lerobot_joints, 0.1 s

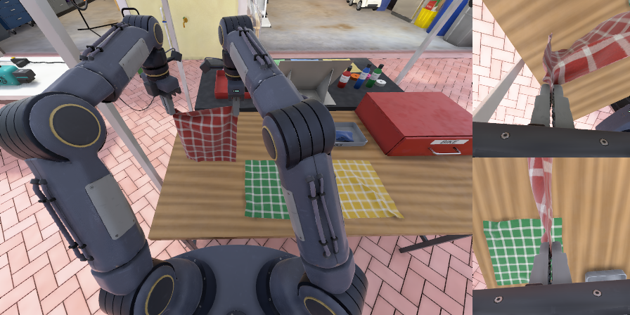R joints -44 52 -38 41 10 100 -72, 544 0 325, 0 0 -100, 100 1 0, 2. L joints -14 32 -6 55 -17 96 -28, 543 225 326, -1 1 -100, -57 -82 0, 3. Torso joints 466. Base. Head 0 52. Camera 48 1 693, 62 0 -78, 0 -100 0
{"right_j1.pos": -44.4, "right_j2.pos": 52.2, "right_j3.pos": -38.1, "right_j4.pos": 41.0, "right_j5.pos": 10.1, "right_j6.pos": 99.8, "right_j7.pos": -72.1, "right_grip.pos": 2, "left_j1.pos": -13.5, "left_j2.pos": 32.2, "left_j3.pos": -6.2, "left_j4.pos": 55.1, "left_j5.pos": -16.9, "left_j6.pos": 96.0, "left_j7.pos": -27.6, "left_grip.pos": 3, "t1.pos": 465.6, "forward.pos": 0.0, "left.pos": 0.0, "turn_left.pos": 0.0, "pan.pos": -0.1, "tilt.pos": 51.6}

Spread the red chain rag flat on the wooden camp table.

{"right_j1.pos": -40.2, "right_j2.pos": 56.7, "right_j3.pos": -36.9, "right_j4.pos": 32.6, "right_j5.pos": 11.1, "right_j6.pos": 102.6, "right_j7.pos": -72.2, "right_grip.pos": 0, "left_j1.pos": -12.5, "left_j2.pos": 36.4, "left_j3.pos": -6.3, "left_j4.pos": 49.7, "left_j5.pos": -16.6, "left_j6.pos": 96.6, "left_j7.pos": -28.2, "left_grip.pos": 0, "t1.pos": 465.6, "forward.pos": 0.0, "left.pos": 0.0, "turn_left.pos": 0.0, "pan.pos": -0.1, "tilt.pos": 51.5}
